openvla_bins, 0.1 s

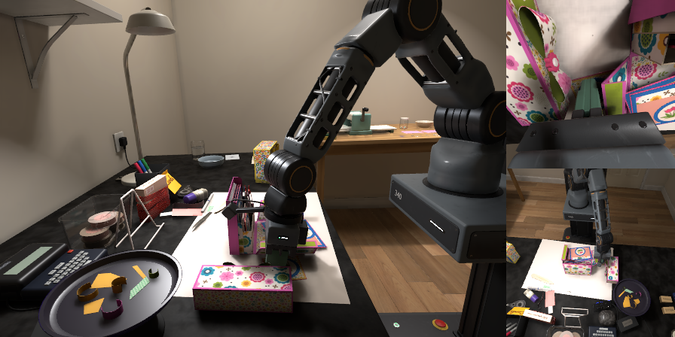R 43 186 545, -11 95 28, 3 -28 96, 0. Camera 352, -4 -96 -28

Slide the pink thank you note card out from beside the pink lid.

138 128 127 128 128 128 0
